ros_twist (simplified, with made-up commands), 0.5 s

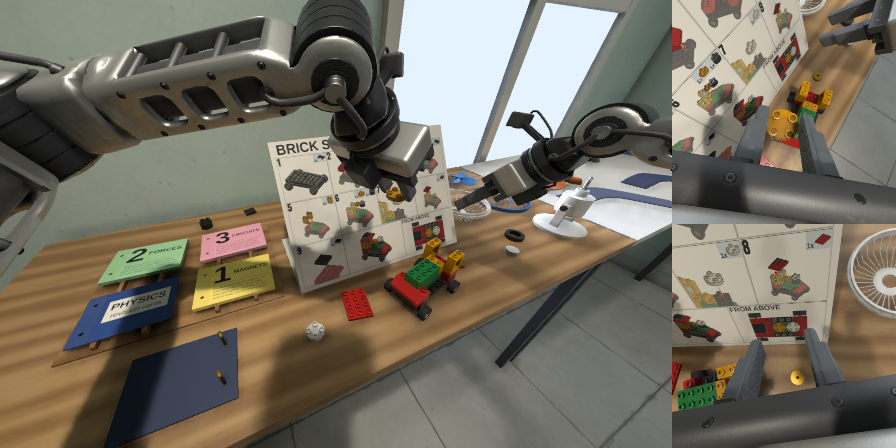R 568 -214 907, 49 41 -77, 64 -77 0, 41. L 452 -46 980, 51 -40 -76, -61 -79 0, 31. Base. Camera 128 10 1132, 82 9 -57, 11 -99 0

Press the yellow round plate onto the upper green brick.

right_twist: {linear: {x: 0.000, y: 0.000, z: 0.000}, angular: {x: 0.00, y: 0.00, z: 0.00}}
right_gripper: {position: 0.041}
left_twist: {linear: {x: 0.005, y: -0.138, z: -0.173}, angular: {x: -0.01, y: -0.01, z: -0.21}}
left_gripper: {position: 0.020}
cmd_vel: {linear: {x: 0.000, y: 0.000}, angular: {z: 0.000}}
